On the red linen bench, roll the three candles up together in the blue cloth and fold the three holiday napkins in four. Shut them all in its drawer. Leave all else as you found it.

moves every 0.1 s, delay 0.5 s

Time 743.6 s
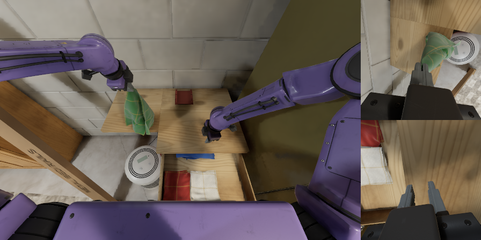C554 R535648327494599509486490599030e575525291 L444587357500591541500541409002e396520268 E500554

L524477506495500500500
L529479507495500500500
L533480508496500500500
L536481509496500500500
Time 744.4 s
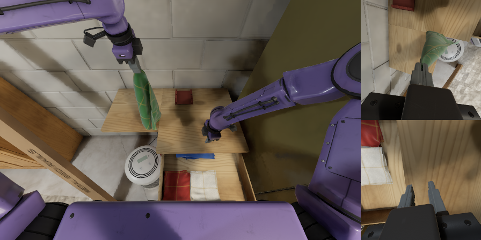C554 R535648327494599509486490599030e575525291 L459566360500596528500528404002e414514276 E500554

L522491506498500500500
L513495503
hold
hold
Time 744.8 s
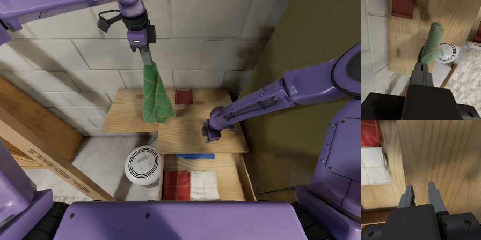C554 R534648327494599509486490599030e575525291 L471560364500597523500523403002e427515282 E500554

hold
hold
hold
hold
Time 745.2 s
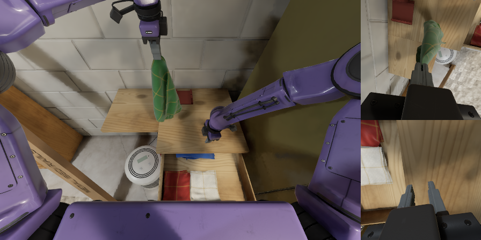C554 R534648327494599509486490599030e575525291 L477557366500598521500521402002e433516284 E500554

hold
hold
hold
hold
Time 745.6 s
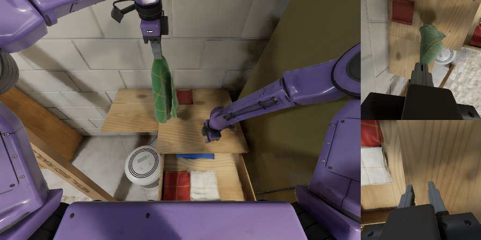C554 R535648327494599509486490599030e575525291 L478557366500598521500521402002e433516284 E500554

hold
hold
hold
hold
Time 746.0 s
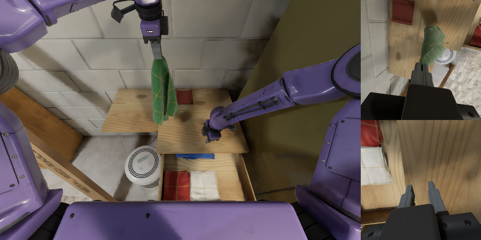C554 R534648327494599509486490599030e575525291 L478557366500598521500521402002e433516284 E500554

hold
hold
hold
hold
